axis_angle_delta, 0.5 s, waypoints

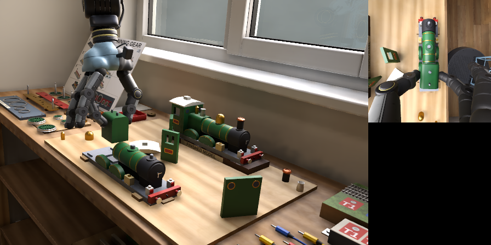R 519 51 138, 3 -31 -95, -99 -17 3, 40, tips 0 -33 176, 30 99 174, 0 30 178, -30 99 174. Camera 260 -745 397, 47 83 -30, 88 -47 7

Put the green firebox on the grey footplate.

position: -0.4 0.2 -5.1; rotation: 0.09 0.18 0.98 2.5; gripper: 2.5; thumb: 0.0 0.5 -0.1; index: 0.0 -0.1 0.1; middle: 0.0 -0.7 -0.2; ring: 0.0 -0.1 0.0
